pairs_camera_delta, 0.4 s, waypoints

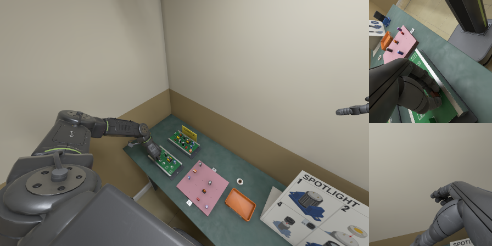R 351 -34 273, -27 -3 96, 93 -25 26, 81, tips 13 -10 103, 18 89 104, 3 90 105, -11 90 102, -24 88 86. L -173 200 794, -2 55 84, -70 -60 38, 10, tips 12 -25 104, 19 -45 105, 5 -50 106, -8 -34 50, -18 -34 45. Base. Camera 756, 0 -69 -72

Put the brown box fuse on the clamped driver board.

R: position x=+0 y=+0 z=+0 | L: position x=+0 y=+1 z=+1 rotation rx=+0.0 ry=+0.0 rz=+0.0 grip=+16 thumb thumb_x=+0 thumb_y=+2 thumb_z=+0 index index_x=+0 index_y=-18 index_z=+0 middle middle_x=+0 middle_y=-10 middle_z=-1 ring ring_x=+0 ring_y=+0 ring_z=+5 little little_x=+0 little_y=+2 little_z=+2 | base forward=+0 left=+0 turn_left=+0.0
